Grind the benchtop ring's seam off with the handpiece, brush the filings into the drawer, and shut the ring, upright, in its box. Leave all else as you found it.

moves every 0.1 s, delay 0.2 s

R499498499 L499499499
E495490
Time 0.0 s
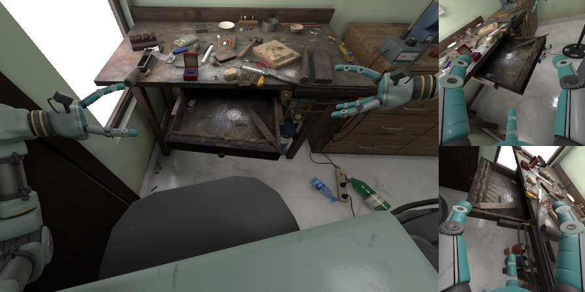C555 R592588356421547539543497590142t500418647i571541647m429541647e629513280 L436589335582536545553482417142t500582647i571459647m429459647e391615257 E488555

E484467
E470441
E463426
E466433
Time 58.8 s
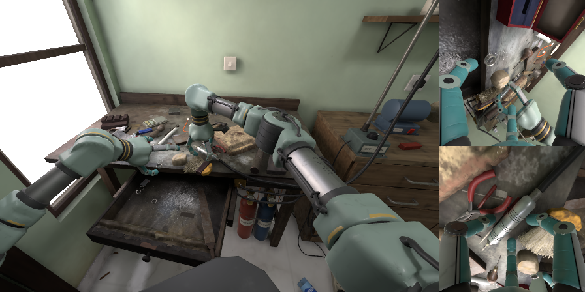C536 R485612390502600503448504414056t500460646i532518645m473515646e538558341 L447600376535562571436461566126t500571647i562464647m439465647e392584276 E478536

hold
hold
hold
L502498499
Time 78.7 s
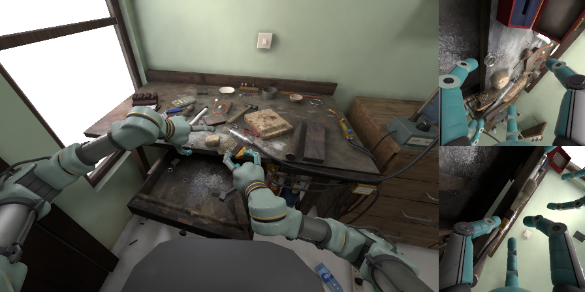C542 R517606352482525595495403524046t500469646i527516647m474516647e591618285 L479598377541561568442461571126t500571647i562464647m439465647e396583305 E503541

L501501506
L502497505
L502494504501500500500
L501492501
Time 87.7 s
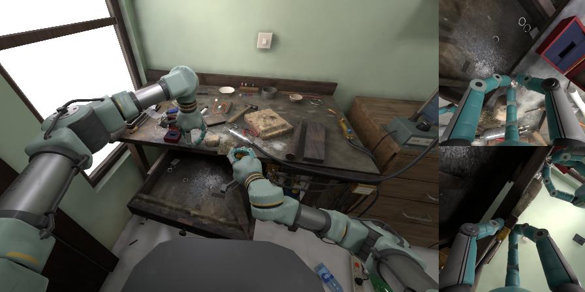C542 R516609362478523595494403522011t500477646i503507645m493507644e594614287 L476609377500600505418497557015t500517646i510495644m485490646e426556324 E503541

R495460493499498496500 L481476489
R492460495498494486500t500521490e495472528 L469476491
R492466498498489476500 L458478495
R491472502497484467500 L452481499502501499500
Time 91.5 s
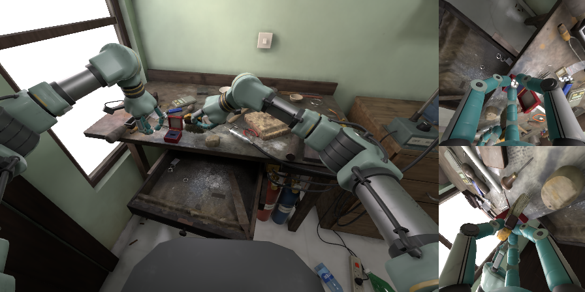C542 R482590385437567539478533408010t500478646i503507645m493507644e573567318 L441593377502598517420491559015t500517647i509495644m483491647e398551312 E503541

R500515496499500496500
R499510490
R497505483
R497504479
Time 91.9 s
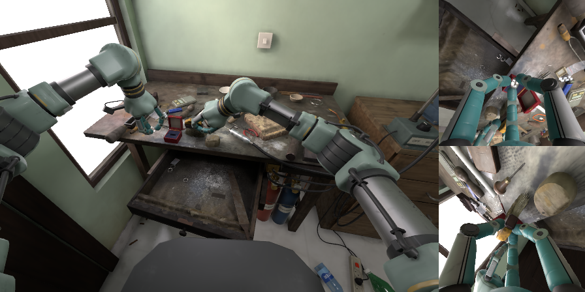C542 R482595384440570538480533408010t500478646i503507645m493507644e572568318 L441593377502598517420491559015t500517647i509495644m484491646e398551312 E503541

R496503478
R496502478i477483480
R496501478t500520491
R497501477
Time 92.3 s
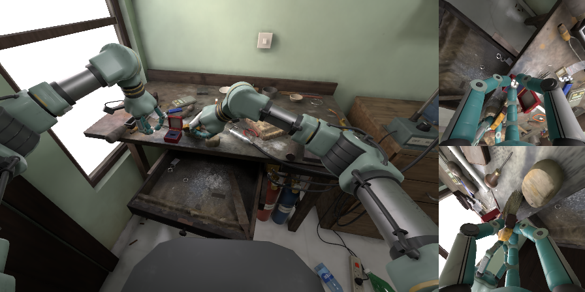C542 R480596376440570539480534408009t500478645i504506646m494507644e574569317 L441593377502598517420491559015t500517647i509495644m484491646e398551312 E503541

R497501477
R496501477
R496501478
R496498478
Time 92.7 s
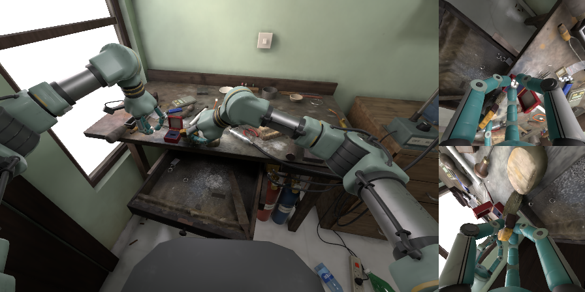C542 R479596370440570539480534408009t500478645i504506646m494507644e576569317 L441593377502598517420491559015t500517647i509495644m484491646e398551312 E503541

R497494478
R497490479
R498486483i478483480
R499489489
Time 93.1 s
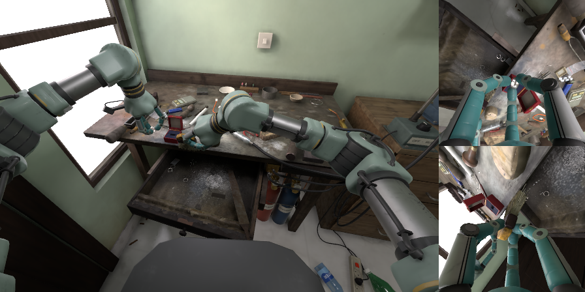C542 R478595362440571538480533408009t500478646i504506646m494506644e578568317 L441593377502598517420491559015t500517647i509495644m484491646e398551312 E503541

Lt500495497m504505498
hold
hold
hold
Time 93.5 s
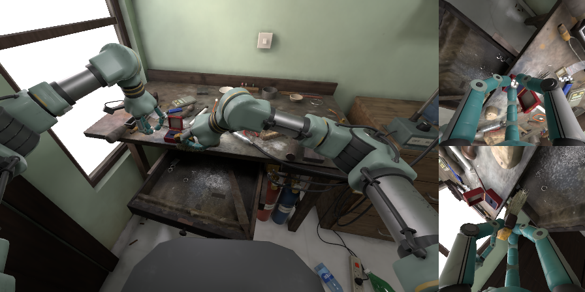C542 R477592359440571538480533408009t500478646i504506646m494506644e578566317 L441593377502598517420491559015t500517646i509495644m483491646e398551312 E503541

hold
R503496498499503501500
R507494498498507503500
R511491498496513505500
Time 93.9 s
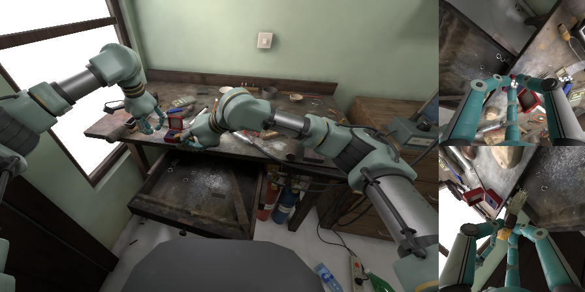C542 R477592359440571538480532408009t500478646i504506646m494506644e578566317 L441593377502598517420491559015t500517646i509495644m483491646e398551312 E503541

R514490498495518508500
R516489498493524511500
R518490498492529514500e510507496
R520490497491534518500
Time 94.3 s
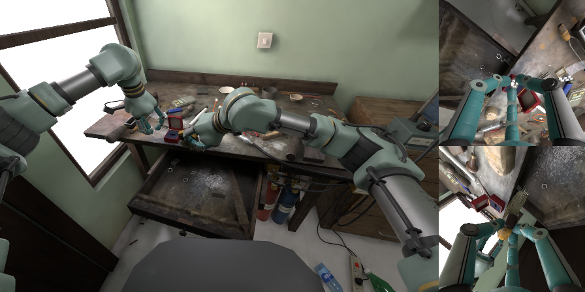C542 R481590359442569544462526411009t500478646i504506646m494506644e581565316 L441593377502598517420491559015t500517646i509495644m483491646e398551312 E503541

R523491497491536522500
R525493496491537526500
R525495496492536528500
R525498496493534530500 Lt500496499m506505497
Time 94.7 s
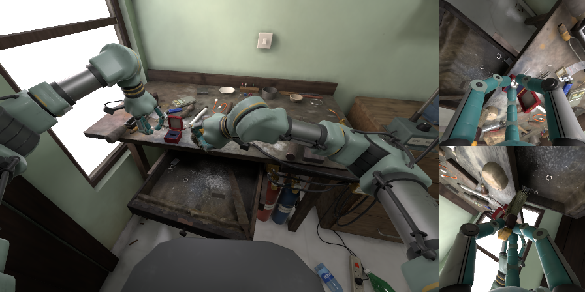C542 R488587359449562560425503434009t500478646i504506646m494506644e585568315 L441593377502598517420491559015t500517646i509495644m483491646e398551312 E503541

R524500497494533532500
R525503497495531534500e504549483
R524505497496529536500e502555479
R524507498498527538500e501558474
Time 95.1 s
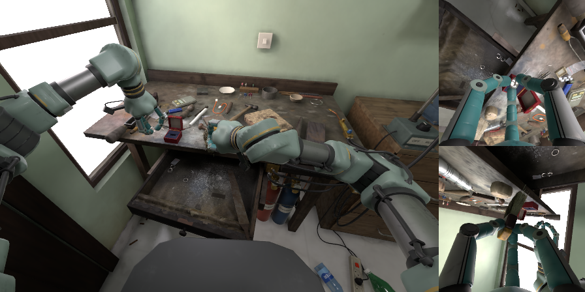C542 R497586359457550576410467471009t500478646i504506646m494506644e588578311 L441593377502598517420491559015t500517646i509495644m484490646e398551312 E503541

R523509498499525539500
R522511499500523540500
R520513499501521541500
R518515501502518541500e496552458
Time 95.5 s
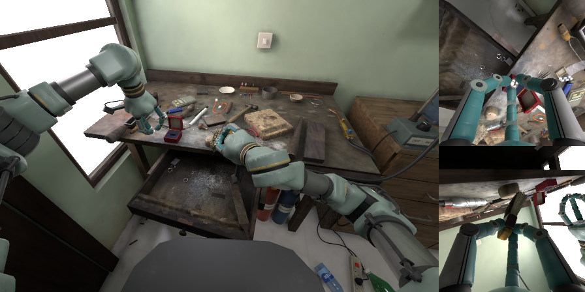C542 R506589359465533588431427500009t500478646i504506646m494506644e589598303 L441593377502598517420491559014t500517646i509495644m484490646e398551312 E503541

R517516501503516540500e496546458
R515517502503512536500 Lm504506497
R513519502503509530500
R510522503503506519500
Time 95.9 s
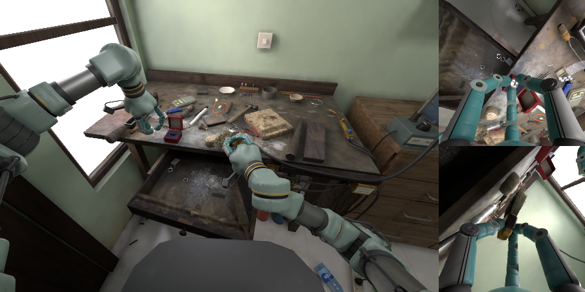C542 R514595360474514596483402510009t500478646i504506646m494506644e587621284 L441593377502598517420491559014t500517646i509495644m484490646e398551312 E503541

R508526504502503510500
R505523503
R503519502e507502492
R501515500
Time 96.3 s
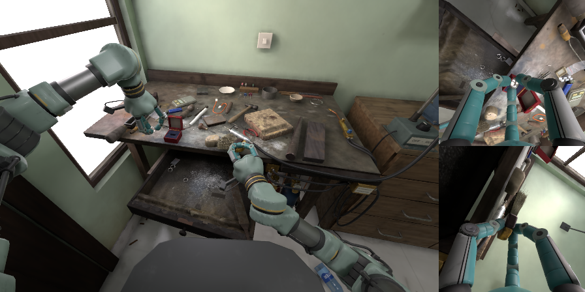C542 R516603361477508597501400508009t500478646i504506646m494506644e587627276 L441593377502598517420491559014t500517646i509495644m484490646e398551312 E503541

R501512499t500516493i483487486m515489489
R501508499t500505498i494495496m505496497
Rt500499500i501500500m499500500
Rt500498500i502501500m498501500
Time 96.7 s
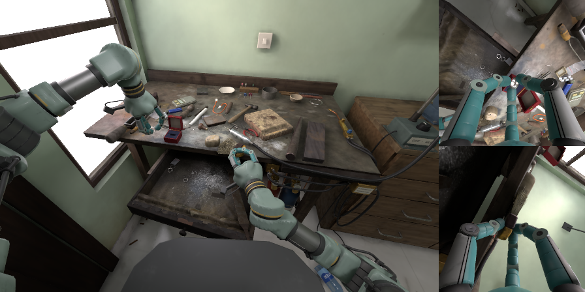C542 R517609362477507597501400508010t500477646i504506646m494506644e588628273 L441593377502598517420491559014t500517646i509495644m484490646e398551312 E503541

R500500499t500498500i503501500m498502500
R500499499t500497500i504502500m497502500
Rt500489500i520509500m486507501
Rt500491500i524510499m485507502
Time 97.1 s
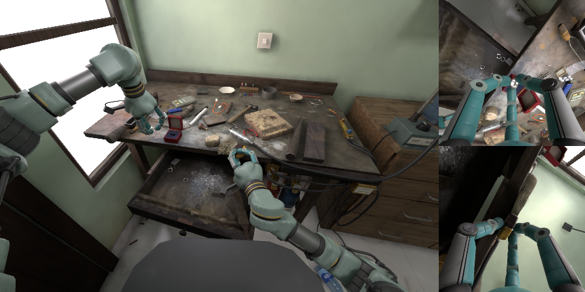C542 R517609362477507597501400508016t500475646i506508646m491508644e588628272 L441593377502598517420491559014t500517646i509495644m484490646e398551312 E503541

Rt500496500i521508499m487506502
Rt500502500i508502500m493503501
Rt500504500i500499501
Rm498500500
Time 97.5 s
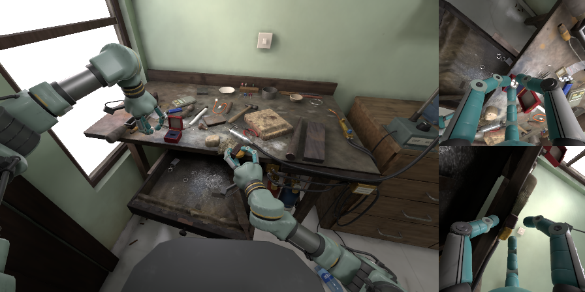C542 R517609362477507597501400508046t500466646i528517645m477514646e588628272 L441593377502598517420491559014t500517646i509495644m484490646e398551312 E503541

L502498499
R500499499 L506500501498502500500t500495497m503506498
R501500499 L512502504496503501500
L519505509493506501500
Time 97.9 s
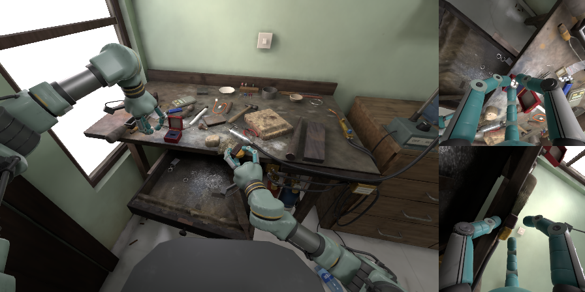C542 R517609362477507597501400508044t500470646i526515646m474515646e588628272 L441593377502598517420491559014t500517646i509495644m484490646e398551312 E503541

R501500498 L525506512492507502500
R502499494 L527507513491508502500
R503498488 L525508513492507502500
R505497482 L519508511494505501500
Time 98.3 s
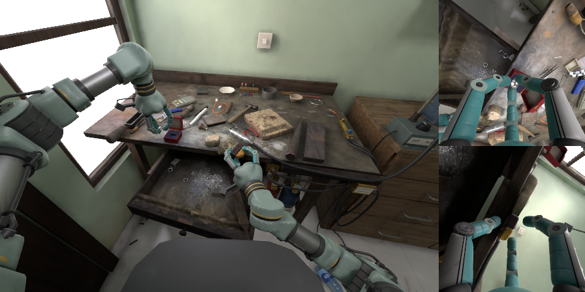C542 R517610361477507597501400508044t500470646i526515646m474515646e588629272 L449595381501600507425497566015t500516645i509495644m483491647e411550319 E503541

R505496478 L512509509497503501500
R506493474e508502488 L506509507
R507488470e508502488 L503509506
R508485467e508502487 Lt500496499m505506497
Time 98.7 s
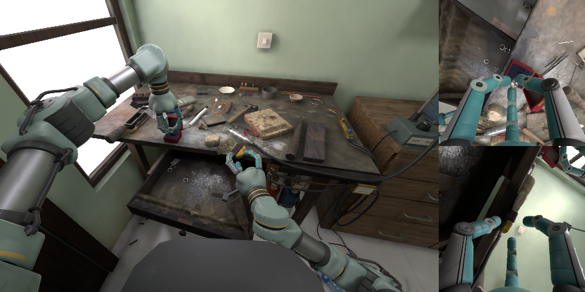C542 R518609355477507597501400508044t500470646i526515646m474515646e589630268 L454599385500600501429500570015t500516645i509495644m483491647e420551322 E503541

R508484466e506504486 L501502501
R507487472
R505490479
R502494489
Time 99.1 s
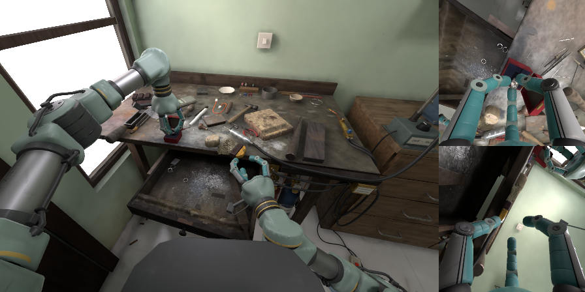C542 R521604344477507597501400508044t500470646i526515646m474515646e592631263 L455601386500600501429499570015t500517646i509495644m483491646e423552323 E503541

hold
hold
R500499499
hold
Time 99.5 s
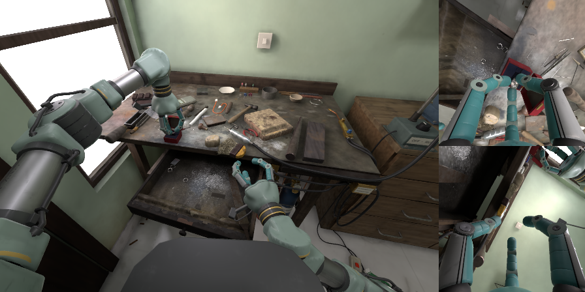C542 R522603340477507597501400508044t500470646i526515646m474515646e593632261 L455601386500600501429499570015t500517646i509495644m483491646e423553323 E503541

hold
hold
hold
R499499499
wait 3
L499501499
L498503499
L498505499
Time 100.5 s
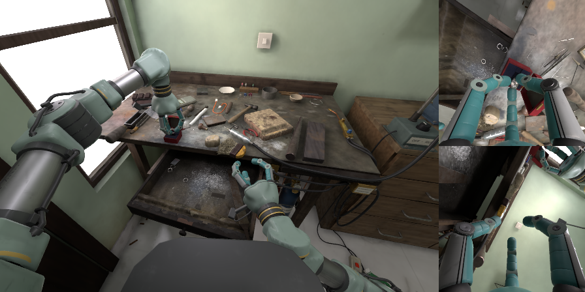C542 R522603340477507597501400508044t500470646i526515646m474515646e593632261 L455601386500600501429499570015t500517646i509495644m483491646e423553323 E503541

L499505499
L500504499
L500504499
L500503499m506505497
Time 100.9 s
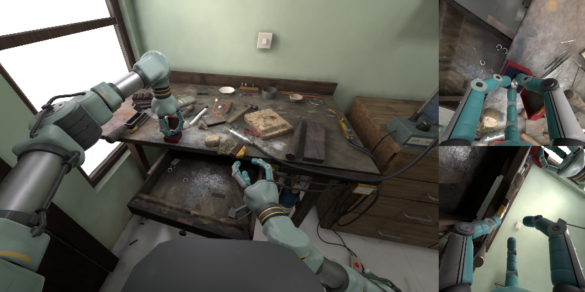C542 R522603340477507597501400508044t500470646i526515646m474515646e593632261 L454603387500600501429499570015t500517646i509495644m483491646e423554323 E503541

L500503498
L500502498
hold
hold
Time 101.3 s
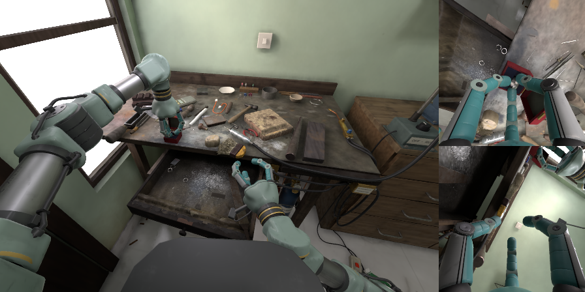C542 R522603340477507597501400508044t500470646i526515646m474515646e592632261 L454604387500600501429499570014t500517646i509495644m484491646e423555323 E503541

R500499500 Lt500498499m502502499
Lt500501500m500501500
L500501498t500502500i501499500m499499500
Lt500503500i503498500m497498500
hold
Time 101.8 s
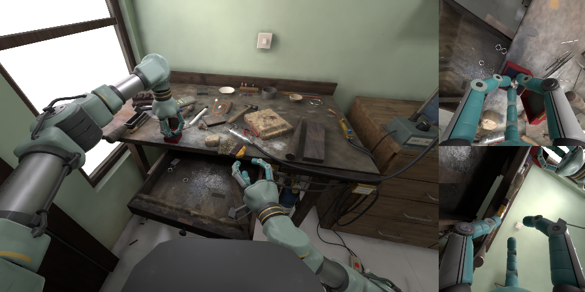C542 R522603340477507597501400508044t500470646i526515646m474515646e593632261 L454604387500600502429499570015t500517646i509495644m483491646e422555323 E503541

hold
Lt500502501
L500500499500501500500m498499501
Lt500503501
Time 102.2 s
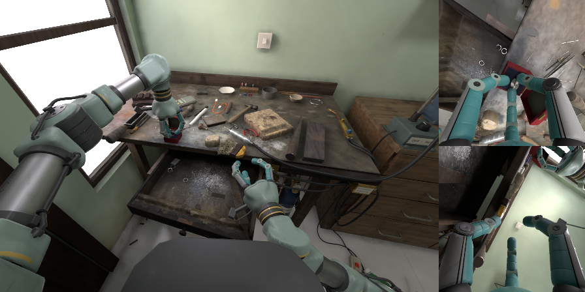C542 R522603340477507597501400508044t500470646i526515646m474515646e593632261 L454605387500600502429499570019t500519645i512493644m482490645e422555323 E503541

Lm498499501
L500496498
L500491498t500503501m497499501
L501484498t500511501i511494502m490495501
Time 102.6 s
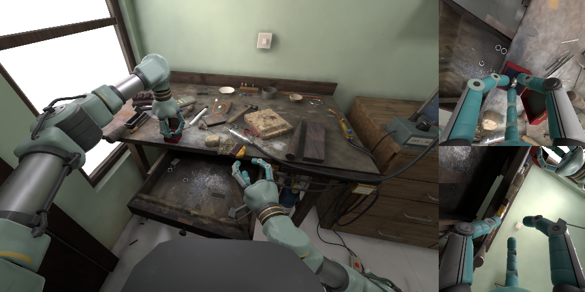C542 R522603340477507597501400508044t500470646i526515646m474515646e593632261 L454605387500600502429499571020t500519646i512493644m482489646e422555323 E503541

L502478497t500517500i519489502m485492500
L503471494i519490502m489493500
L504465492i513493501
L504464491
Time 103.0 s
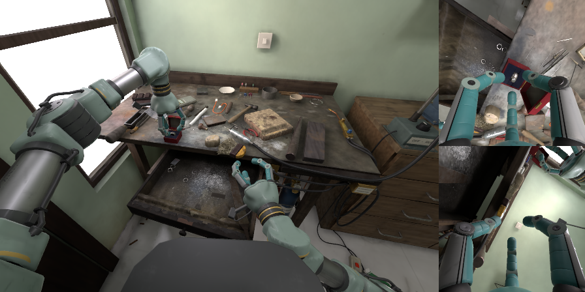C542 R522603340477507597501400508044t500470646i526515646m474515646e593632261 L455598386500600502429499571051t500535647i526485646m469483647e423551323 E503541

L504470492
L503480495
hold
L501496498
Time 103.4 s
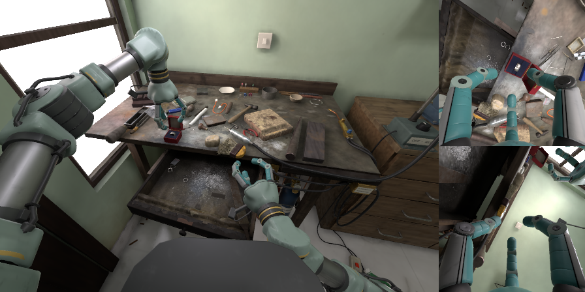C542 R522603340477507597501400508044t500470646i526515646m474515646e593632261 L456587384500600502429499571059t500538646i532482646m467481647e422544323 E503541

hold
hold
hold
L498501506503499499500
L496503514506498499500
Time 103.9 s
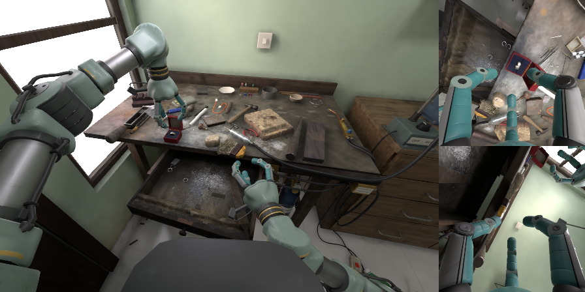C542 R522603340477507597501400508044t500470646i526515646m474515646e593632261 L456586384500600501429499571059t500538646i532482646m467481647e423544322 E503541

L494507526510497497500
L492509535513497497500
L491511538515497497500
L491513533514497497500
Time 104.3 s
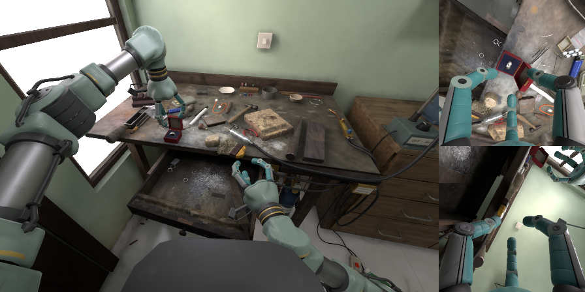C542 R522603340477507597501400508044t500470646i526515646m474515646e593632261 L455588390503600510427495569059t500538646i532482646m467481647e423546323 E503541

L494517520510498498500
L496520506506499499500
L497513493504499500500
L497504483503499499500
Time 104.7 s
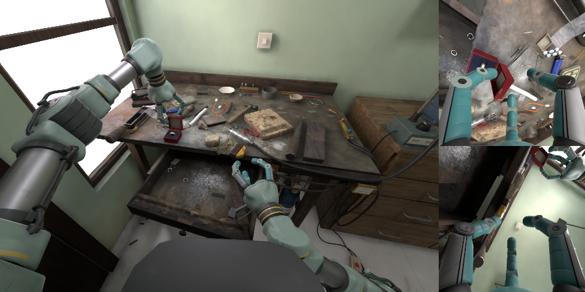C542 R522603340477507597501400508044t500470646i526515646m474515646e593632261 L452594402505597524425488565059t500538646i532482646m467481647e424551323 E503541

L496495478504500499500
L496493476504500499500
L496494477505500499500
L496497476505500499500
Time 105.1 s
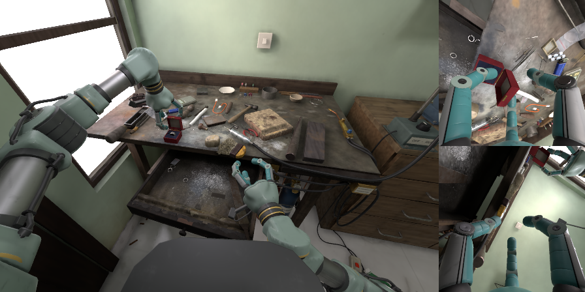C542 R522603340477507597501400508044t500470646i526515646m474515646e593632261 L450596397506596529425485564059t500538646i532482646m467481647e415555321 E503541

L496500476505500499500
L496503477504500499500
L496507478504500499500
L496510480504501499500
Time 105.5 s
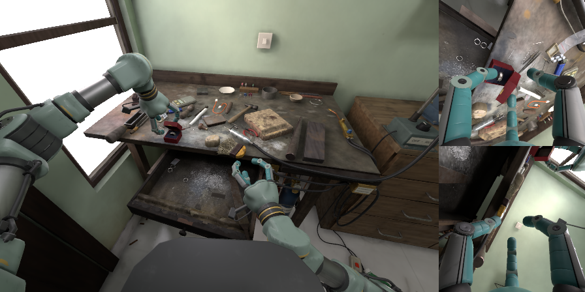C542 R522603340477507597501400508044t500470646i526515646m474515646e593632261 L449595389506593535424482563059t500538646i532482646m467481647e404557316 E503541

L497511482504501499500
L498511486504500499500
L499506491
hold
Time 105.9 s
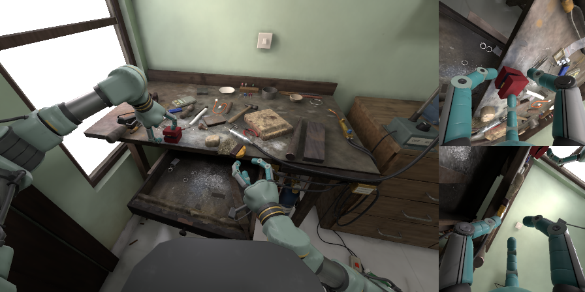C542 R522603340477507597501400508044t500470646i526515646m474515646e593632261 L448599382508591540424479562059t500538646i532482646m467481647e396561311 E503541

hold
L501499499
hold
L501498499
L500493498
L500487496502500500500
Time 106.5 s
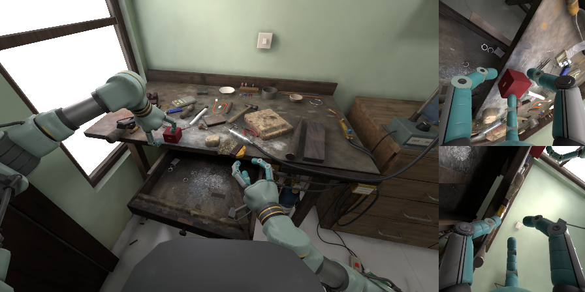C542 R522603340477507597501400508044t500470646i526515646m474515646e593632261 L447601381508591541424479561059t500538646i532482646m467481647e393562309 E503541

L498482488504500499500
L497480480505500499500
L494480473506500498500
L495482469507500498500
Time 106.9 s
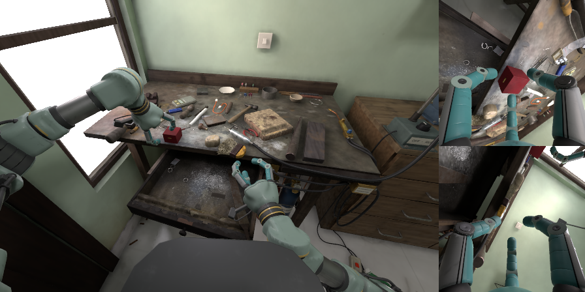C542 R522603340477507597501400508044t500470646i526515646m474515646e593632261 L447597378509589544424477561059t500538646i532482646m467481647e392561308 E503541

L495487473506500499500
L497491479504501499500
L499494489502501500500
L500497495501500500500
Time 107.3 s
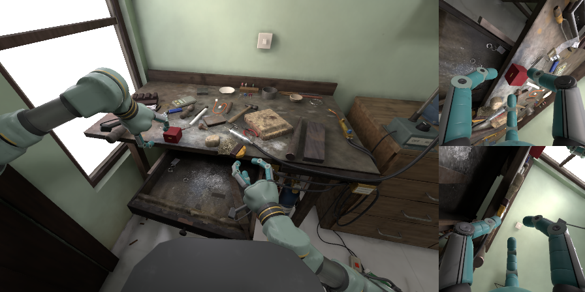C542 R522603340477507597501400508044t500470646i526515646m474515646e593632261 L445591369510585551423474559059t500538646i532482646m467481647e384559301 E503541

hold
hold
hold
hold
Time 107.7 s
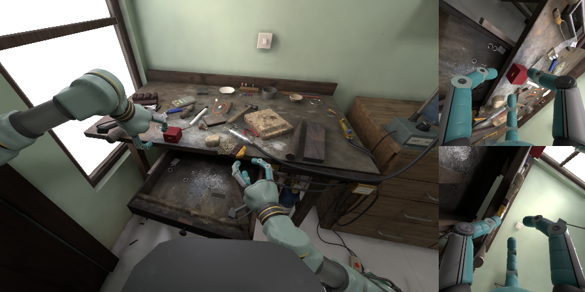C542 R522603340477507597501400508044t500470646i526515646m474515646e593632261 L445590367510585552423473559059t500538646i532482646m467481647e382559299 E503541

hold
hold
hold
hold
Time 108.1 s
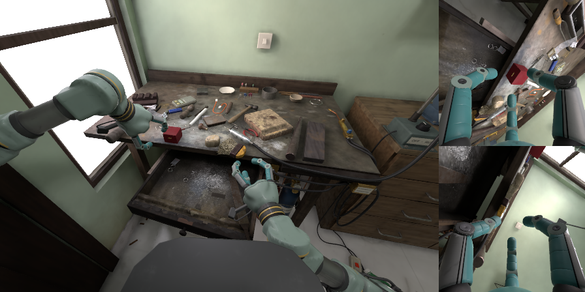C542 R522603340477507597501400508044t500470646i526515646m474515646e593632261 L445591367510585552423473559059t500538646i532482646m467481647e382559299 E503541

hold
hold
hold
hold
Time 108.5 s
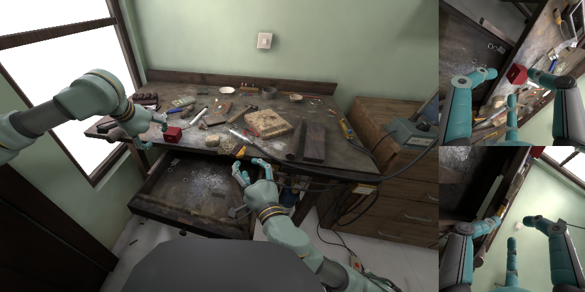C542 R522603340477507597501400508044t500470646i526515646m474515646e593632261 L445590367510585552423473559059t500538646i532482646m467481647e382559299 E503541

done
